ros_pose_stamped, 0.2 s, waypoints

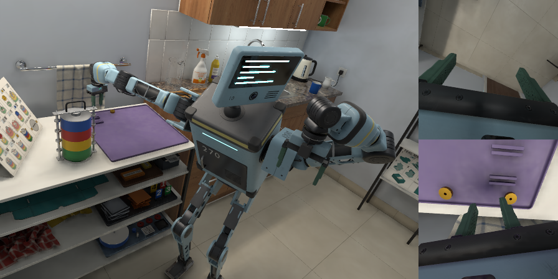R 52 -875 86, 0 0 -100, 100 0 0, 40. L 305 342 425, 0 0 -100, 0 100 0, 110. Base. Camera 1134 427 921, -78 -38 -50, -53 82 20
right_pose: {position: {x: 0.0523, y: -0.8747, z: 0.0861}, orientation: {x: -0.706, y: -0.709, z: 0.001, w: 0.001}}
right_gripper: {position: 0.0400}
left_pose: {position: {x: 0.3047, y: 0.3417, z: 0.4253}, orientation: {x: 0.000, y: -1.000, z: 0.001, w: 0.001}}
left_gripper: {position: 0.1100}
base: {forward: 0.0000, left: 0.0000, turn_left: 0.000}

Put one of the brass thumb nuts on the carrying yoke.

right_pose: {position: {x: 0.0526, y: -0.8750, z: 0.0864}, orientation: {x: -0.706, y: -0.708, z: 0.001, w: 0.000}}
left_pose: {position: {x: 0.3047, y: 0.3415, z: 0.4254}, orientation: {x: 0.000, y: -1.000, z: 0.000, w: 0.001}}
base: {forward: 0.0005, left: 0.0000, turn_left: 0.000}
